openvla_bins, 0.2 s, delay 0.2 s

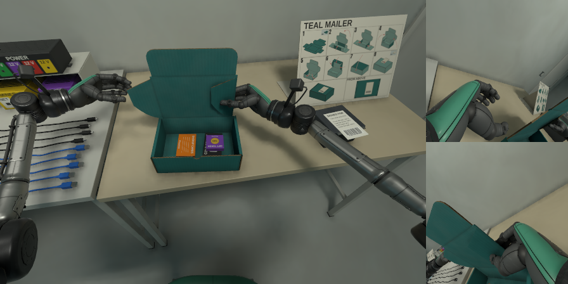R 32 -126 560, -99 12 11, -3 -80 59, 2, tips 15 34 123, 20 51 124, 3 51 125, -12 52 121, -28 53 109. L -264 -151 563, 97 14 22, 1 82 -57, 50, tips 15 -14 124, 21 -79 125, 4 -79 125, -13 -80 121, -28 -82 110. Base. Head 0 42. Camera 1279, 0 -64 -77

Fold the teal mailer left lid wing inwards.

128 128 128 128 128 128 0 128 128 128 128 128 128 128 128 128 128 128 128 128 128 128 144 129 127 128 129 128 134 128 128 128 128 128 128 128 128 128 128 128 128 128 128 128 128 128 128 128 128
